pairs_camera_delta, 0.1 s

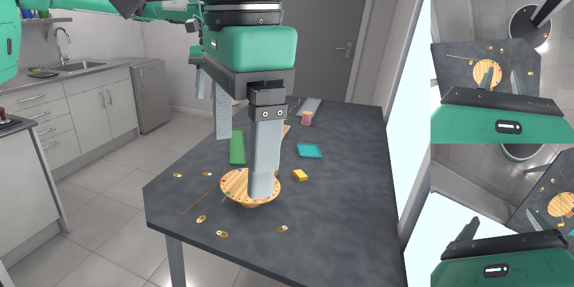R 24 8 277, 1 89 45, -24 -43 87, 110. L -21 -125 679, -10 98 16, -76 -18 62, 40. Base. Camera 533, -2 -89 -45

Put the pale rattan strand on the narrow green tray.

R: position x=+0 y=+0 z=+0 | L: position x=+13 y=+22 z=+10 rotation rx=-3.3 ry=-8.9 rz=-1.1 | base forward=+0 left=+0 turn_left=+0.0
